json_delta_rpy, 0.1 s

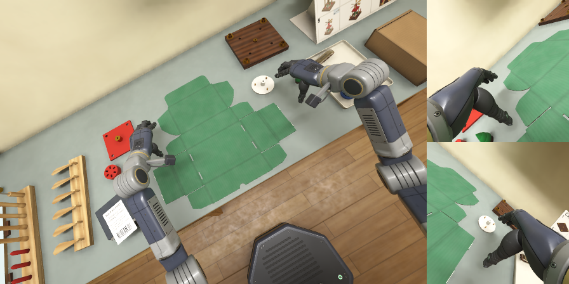R 665 -283 906, 24 6 -97, 96 11 25, 96, tips 15 -12 123, 21 106 124, 4 106 125, -13 107 122, -28 104 102. L 765 209 876, 34 -10 -93, -90 25 -36, 96, tips 15 12 123, 21 -106 124, 4 -106 126, -13 -107 122, -28 -104 102. Base. Camera 384 50 1484, 39 -2 -92, -47 -87 -18

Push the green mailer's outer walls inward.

{"right": {"position": {"x": 18.6, "y": 17.8, "z": -3.5}, "rotation": {"roll": 0.0, "pitch": -1.0, "yaw": 1.2}}}
